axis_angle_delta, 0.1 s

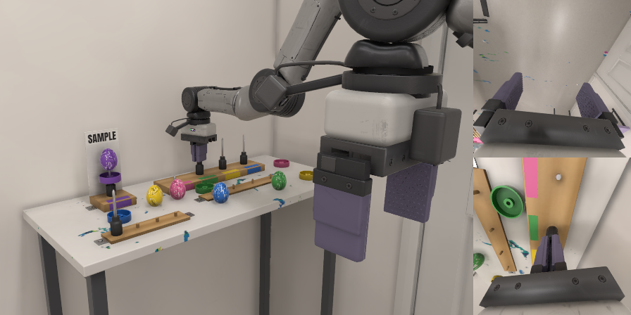R 220 -669 77, 0 0 -100, 52 -86 0, 5. L 422 254 262, 1 0 -100, -96 -29 -1, 94. Base. Camera 665 493 396, -43 -87 -25, -90 44 0

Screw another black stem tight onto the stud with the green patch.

right rotation: 0.00 0.00 -1.00 17.5; gripper: 2.5
left position: 0.0 0.0 0.0
base: 0.0 0.0 0.0
